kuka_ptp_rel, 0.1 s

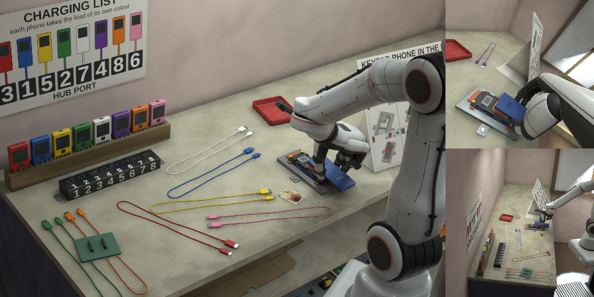R joints 30 -2 137 -75 59 108, 345 -334 45, 5 -13 -99, -36 -93 10, 45, tips 21 36 176, 34 103 178, 9 103 178, -14 61 80, -31 59 72. Torso joints 422. Camera -144 1156 1139, 39 -72 -57, -85 -52 8

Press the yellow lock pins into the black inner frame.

PTP_REL {A1 -0.05, A2 -0.22, A3 -0.08, A4 0.14, A5 0.23, A6 -0.36}
GRIP(30.2)
